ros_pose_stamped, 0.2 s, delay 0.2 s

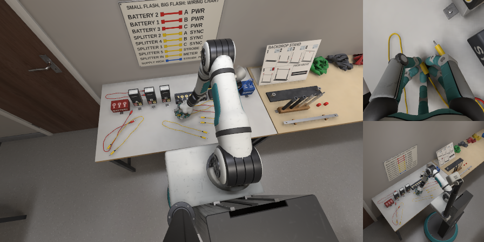R 527 105 781, -1 50 -86, 1 -86 -50, 25, tips 0 -21 146, 20 -6 146, 12 16 146, -13 17 146, -19 -6 146. Base. Camera 5 177 1741, 44 -7 -90, -17 -99 0
pose: {position: {x: 0.5274, y: 0.1052, z: 0.7811}, orientation: {x: -0.965, y: -0.005, z: 0.002, w: 0.262}}
gripper: {position: 0.0250}
thumb: {thumb_x: 0.0000, thumb_y: -0.0208, thumb_z: 0.1462}
index: {index_x: 0.0197, index_y: -0.0060, index_z: 0.1456}
middle: {middle_x: 0.0117, middle_y: 0.0162, middle_z: 0.1459}
ring: {ring_x: -0.0126, ring_y: 0.0165, ring_z: 0.1455}
little: {little_x: -0.0190, little_y: -0.0058, little_z: 0.1457}
base: {forward: 0.0000, left: 0.0000, turn_left: 0.000}

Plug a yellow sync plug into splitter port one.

pose: {position: {x: 0.5275, y: 0.1018, z: 0.7840}, orientation: {x: -0.935, y: -0.005, z: 0.002, w: 0.354}}
gripper: {position: 0.0239}
thumb: {thumb_x: 0.0000, thumb_y: -0.0205, thumb_z: 0.1456}
index: {index_x: 0.0194, index_y: -0.0059, index_z: 0.1455}
middle: {middle_x: 0.0116, middle_y: 0.0164, middle_z: 0.1458}
ring: {ring_x: -0.0120, ring_y: 0.0160, ring_z: 0.1453}
little: {little_x: -0.0188, little_y: -0.0057, little_z: 0.1456}
